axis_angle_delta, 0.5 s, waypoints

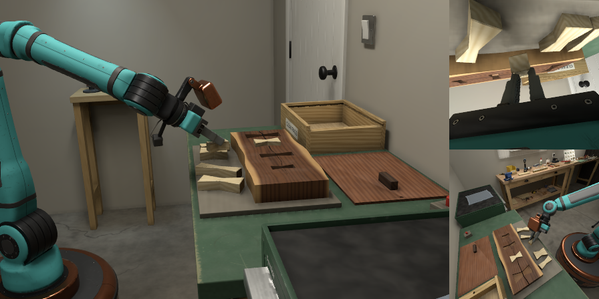R 660 55 88, 61 51 -61, -64 77 0, 16. Camera 987 -1041 411, -26 92 -29, 97 26 -4

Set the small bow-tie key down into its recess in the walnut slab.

position: 13.6 -6.9 2.0; rotation: -0.11 0.21 -0.97 15.6; gripper: 0.0
